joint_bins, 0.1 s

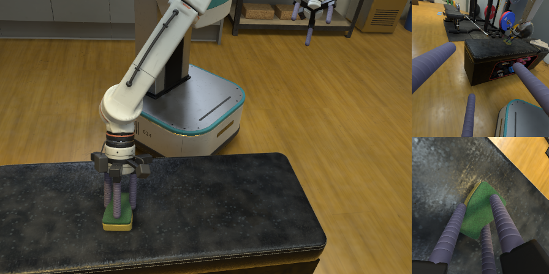R joints 119 26 -55 96 106 -36 22, 406 -797 491, 26 -35 -90, 54 -72 43, 52. L joints 138 67 25 138 49 -17 67, 474 63 710, 31 -92 -25, -84 -39 38, 116. Torso joints 385. Camera 856 -1197 1207, -39 67 -63, 81 57 10

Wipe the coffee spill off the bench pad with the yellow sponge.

128 128 128 128 128 128 128 110 128 128 128 128 128 128 128 255 128
